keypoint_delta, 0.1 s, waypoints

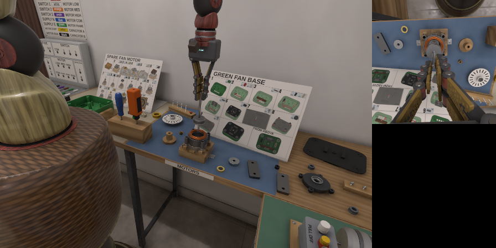R 61 237 649, 0 100 0, -90 0 43, 7. Base. Camera 484, 1 48 88, 100 -3 0

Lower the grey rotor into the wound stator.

R500530500494500503506500497 B501500500
